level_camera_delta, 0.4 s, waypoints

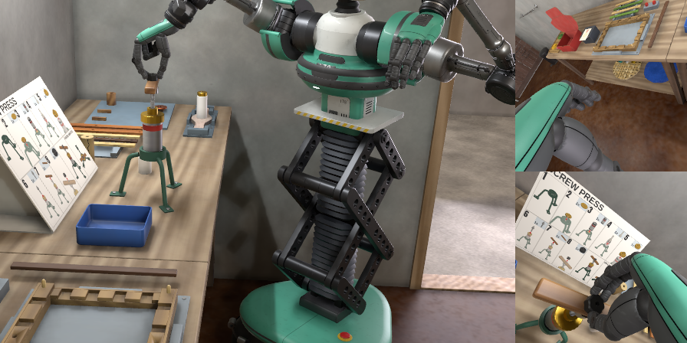R -244 344 1564, 0 100 -2, -100 0 8, 18, tips 13 26 124, 24 60 126, 6 59 125, -10 42 56, -22 42 51. L 322 274 1327, 0 100 0, 65 0 76, 96, tips 15 12 123, 21 -106 124, 4 -106 125, -13 -107 122, -28 -104 102. Base. Camera 1472, 2 35 94, 100 -5 0

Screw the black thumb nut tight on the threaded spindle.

R505500498501584499486t506518495i498490496m499490495r500500500l501499501 L501500499500500500500 B500500500
